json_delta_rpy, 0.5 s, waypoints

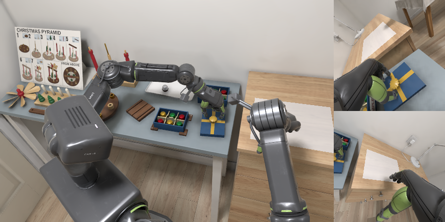R 474 -291 227, 0 0 -100, 100 0 0, 96, tips 15 -12 123, 21 106 124, 4 106 125, -13 107 122, -28 104 102. L 560 -15 54, 2 -3 -100, -46 89 -4, 28, tips 15 -17 124, 15 -76 125, 6 -43 74, -10 -40 66, -21 -39 60. Base. Camera -12 -449 848, 42 55 -72, 71 -69 -11

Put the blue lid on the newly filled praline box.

{"right": {"position": {"x": 0.0, "y": 0.1, "z": 0.0}, "rotation": {"roll": -0.1, "pitch": -0.1, "yaw": 0.0}}, "left": {"position": {"x": -0.3, "y": 0.4, "z": -21.2}, "thumb": {"thumb_x": 0.1, "thumb_y": -0.1, "thumb_z": 0.0}, "middle": {"middle_x": 0.0, "middle_y": 0.1, "middle_z": 0.0}, "little": {"little_x": 0.6, "little_y": -0.5, "little_z": 0.2}}, "base": {"forward": -0.1, "left": 0.1, "turn_left": 0.0}}
